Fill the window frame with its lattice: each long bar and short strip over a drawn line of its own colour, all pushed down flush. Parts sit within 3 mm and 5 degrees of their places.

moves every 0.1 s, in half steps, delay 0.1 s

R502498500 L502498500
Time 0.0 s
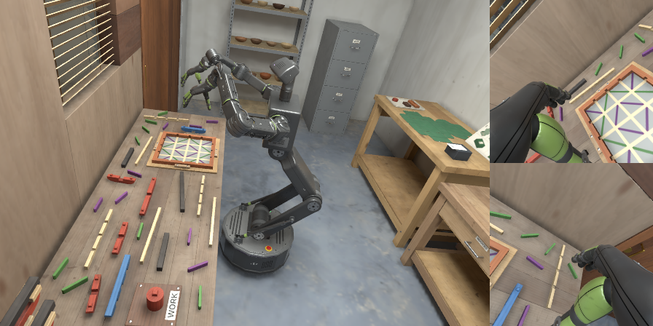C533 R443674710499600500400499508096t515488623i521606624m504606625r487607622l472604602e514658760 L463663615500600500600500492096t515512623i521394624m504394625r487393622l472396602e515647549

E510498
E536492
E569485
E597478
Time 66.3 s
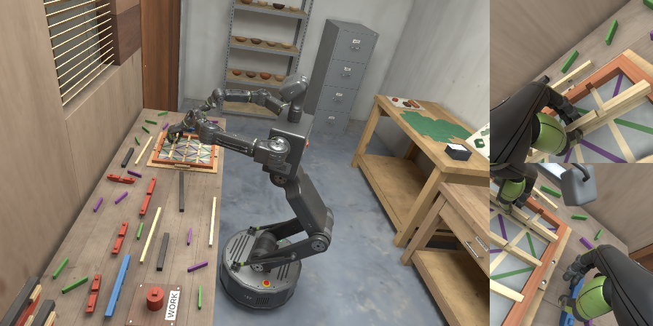C533 R458722685499600501400499501021t515529624i524564626m507565625r490540566l479539560e553680715 L429733641492600499600508506008t515467624i524444626m507444625r490457556l478458551e483675570

L502502498
L502502498
hold
hold
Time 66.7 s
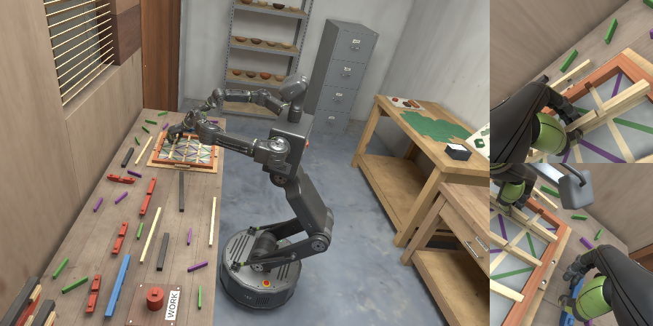C533 R458722685499600501400499501021t515529624i524564626m507565625r490540566l479539560e553680715 L429734641492600499600508506008t515467624i524444626m507444625r490457556l478458551e484676570

hold
L502498498
L502500498
L502502498
hold
L502500498
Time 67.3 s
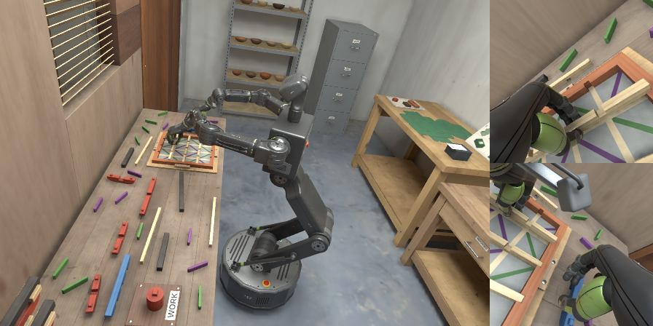C533 R458722685499600501400499501021t515529624i524564626m507565625r490540566l479539560e553680715 L429735641492600499600508506008t515467624i524444626m507444625r490457556l478458551e484676570

hold
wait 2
L502498498
L502500498
L502502498
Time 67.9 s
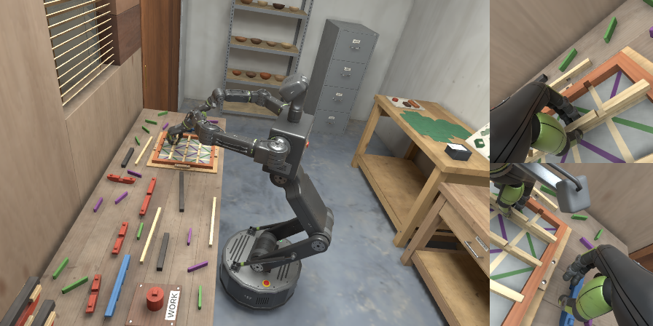C533 R458722685499600501400499501021t515529624i524564626m507565625r490540566l479539560e553680715 L429735641492600499600508506008t515467624i524444626m507444625r490457556l478458551e484676570

L502504498
L502504498
L502502498
L502502498
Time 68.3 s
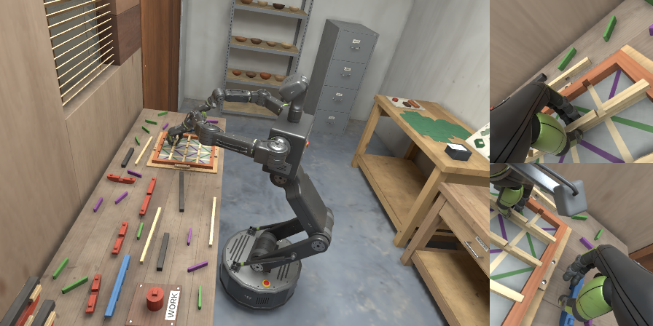C533 R458722685499600501400499501021t515529624i524564626m507565625r490540566l479539560e553680715 L429737641492600499600508506008t515467624i524444626m507444625r490457556l478458551e484677571

L502502498
L502502498
hold
hold
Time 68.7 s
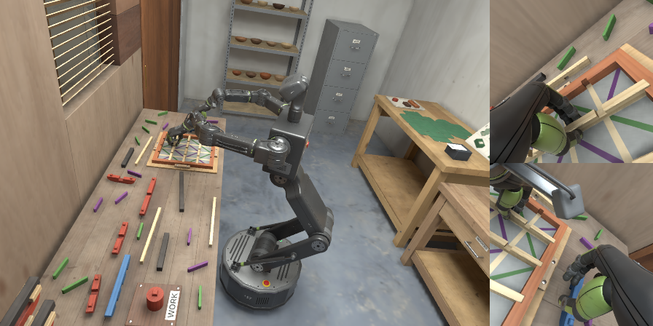C533 R458722685499600501400499501021t515529624i524564626m507565625r490540566l479539560e553680715 L429737641492600499600508506008t515467624i524444626m507444625r490457556l478458551e484678571

hold
L502488498
L502480498
L502474498
